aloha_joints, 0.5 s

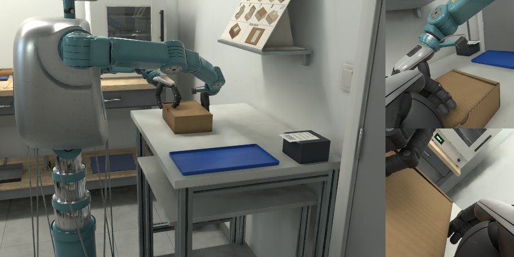R joints 91 -2 -124 41 -12 35 102, 589 71 973, 9 19 -98, 20 96 21, 38, tips 16 20 125, 21 74 125, 4 74 125. L joints 43 52 -56 119 64 -40 35, 420 84 1006, -13 -53 -84, -87 47 -15, 39, tips 15 -20 124, 21 -73 125, 4 -74 125. Torso joints 382. Base. Camera -84 -1526 1442, 34 89 -30, 93 -35 1
[0.756, 0.913, -0.982, 2.077, 1.120, -0.706, 0.613, 0.40, 0.015, -0.020, 0.124, 0.021, -0.073, 0.125, 0.004, -0.074, 0.125, 1.581, -0.030, -2.172, 0.709, -0.208, 0.610, 1.787, 0.40, 0.016, 0.020, 0.125, 0.021, 0.074, 0.125, 0.004, 0.074, 0.125, 0.382, 0.000, 0.000, 0.000]

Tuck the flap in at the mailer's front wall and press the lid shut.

[0.749, 1.054, -0.923, 2.121, 1.316, -0.579, 0.403, 0.17, 0.016, -0.032, 0.122, 0.021, -0.066, 0.124, 0.004, -0.068, 0.125, 1.684, 0.150, -2.169, 0.936, -0.195, 0.536, 1.826, 0.27, 0.015, 0.027, 0.125, 0.021, 0.068, 0.125, 0.004, 0.069, 0.125, 0.382, 0.000, 0.000, 0.000]
